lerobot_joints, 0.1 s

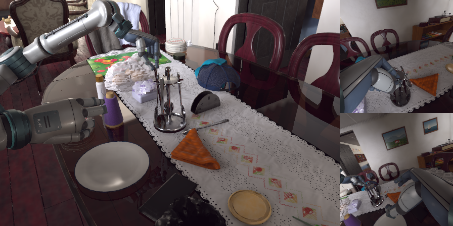R joints 145 69 79 144 54 63 -68, 420 -27 297, 37 79 -49, 93 -32 20, 65, tips 15 8 122, 24 87 123, 6 87 123, -9 32 79, -18 33 70. L joints 115 57 91 73 -53 -80 57, 658 275 244, 8 -50 -87, -99 -12 -2, 0, tips 15 -41 122, 17 -56 121, 6 -35 78, -8 -28 67, -17 -31 58. Torso joints 702. Camera 436 -561 593, 26 81 -52, 95 -32 -3
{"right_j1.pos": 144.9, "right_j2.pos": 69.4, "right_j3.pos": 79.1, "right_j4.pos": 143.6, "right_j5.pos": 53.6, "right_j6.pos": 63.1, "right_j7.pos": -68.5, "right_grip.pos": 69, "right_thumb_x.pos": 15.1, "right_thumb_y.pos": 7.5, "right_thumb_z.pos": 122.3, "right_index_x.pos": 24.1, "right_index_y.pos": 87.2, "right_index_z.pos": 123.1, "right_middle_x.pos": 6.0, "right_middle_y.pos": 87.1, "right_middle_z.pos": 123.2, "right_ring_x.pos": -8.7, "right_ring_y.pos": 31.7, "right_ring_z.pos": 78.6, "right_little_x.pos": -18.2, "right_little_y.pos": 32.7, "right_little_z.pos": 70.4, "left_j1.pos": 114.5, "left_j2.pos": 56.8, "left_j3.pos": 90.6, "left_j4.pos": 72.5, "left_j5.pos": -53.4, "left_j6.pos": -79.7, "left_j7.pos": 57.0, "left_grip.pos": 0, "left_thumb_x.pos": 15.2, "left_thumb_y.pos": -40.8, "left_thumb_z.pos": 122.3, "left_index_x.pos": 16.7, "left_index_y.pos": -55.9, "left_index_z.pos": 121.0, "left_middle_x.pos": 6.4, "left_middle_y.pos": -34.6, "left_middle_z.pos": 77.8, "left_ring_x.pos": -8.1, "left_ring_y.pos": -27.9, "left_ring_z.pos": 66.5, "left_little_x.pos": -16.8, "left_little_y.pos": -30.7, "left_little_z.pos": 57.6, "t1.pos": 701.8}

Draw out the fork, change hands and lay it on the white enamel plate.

{"right_j1.pos": 144.9, "right_j2.pos": 69.4, "right_j3.pos": 79.2, "right_j4.pos": 143.6, "right_j5.pos": 53.7, "right_j6.pos": 63.2, "right_j7.pos": -68.4, "right_grip.pos": 53, "right_thumb_x.pos": 15.1, "right_thumb_y.pos": 14.5, "right_thumb_z.pos": 122.3, "right_index_x.pos": 24.1, "right_index_y.pos": 76.2, "right_index_z.pos": 123.1, "right_middle_x.pos": 6.0, "right_middle_y.pos": 75.1, "right_middle_z.pos": 123.2, "right_ring_x.pos": -8.8, "right_ring_y.pos": 31.4, "right_ring_z.pos": 78.9, "right_little_x.pos": -17.7, "right_little_y.pos": 32.9, "right_little_z.pos": 70.6, "left_j1.pos": 117.7, "left_j2.pos": 57.6, "left_j3.pos": 90.3, "left_j4.pos": 74.0, "left_j5.pos": -51.7, "left_j6.pos": -82.9, "left_j7.pos": 59.6, "left_grip.pos": 0, "left_thumb_x.pos": 16.6, "left_thumb_y.pos": -54.1, "left_thumb_z.pos": 117.4, "left_index_x.pos": 17.9, "left_index_y.pos": -46.9, "left_index_z.pos": 118.3, "left_middle_x.pos": 6.4, "left_middle_y.pos": -33.6, "left_middle_z.pos": 74.7, "left_ring_x.pos": -8.2, "left_ring_y.pos": -27.7, "left_ring_z.pos": 65.2, "left_little_x.pos": -16.3, "left_little_y.pos": -30.9, "left_little_z.pos": 57.6, "t1.pos": 701.7}
